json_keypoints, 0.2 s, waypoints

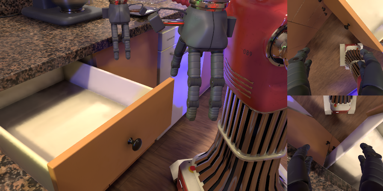R 536 -83 895, 0 0 -100, 0 100 0, 126, tips 18 -74 147, 18 74 147, -18 74 147, -18 -74 147. L 430 350 969, 6 -2 -100, -6 -100 2, 126, tips 18 74 147, 18 -74 147, -18 -74 147, -18 74 147. Camera 576 725 1198, -13 -84 -53, -99 15 0
{"right": {"points": [536.6, -82.5, 1015.3, 536.3, -155.6, 895.3, 536.4, -9.5, 895.3], "thumb": [18.4, -73.8, 146.7], "index": [18.4, 73.6, 146.7], "middle": [-18.4, 73.6, 146.7], "ring": [-18.4, -73.6, 146.7]}, "left": {"points": [423.0, 352.4, 1089.0, 425.2, 276.8, 970.6, 434.4, 422.6, 967.8], "thumb": [18.4, 74.0, 146.6], "index": [18.4, -74.1, 146.5], "middle": [-18.4, -74.1, 146.5], "ring": [-18.4, 74.1, 146.5]}}

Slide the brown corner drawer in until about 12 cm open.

{"right": {"points": [534.8, -80.1, 1026.8, 534.6, -153.1, 906.8, 534.7, -7.0, 906.8]}, "left": {"points": [424.9, 350.4, 1062.4, 428.8, 269.8, 947.4, 454.9, 413.4, 940.4]}}
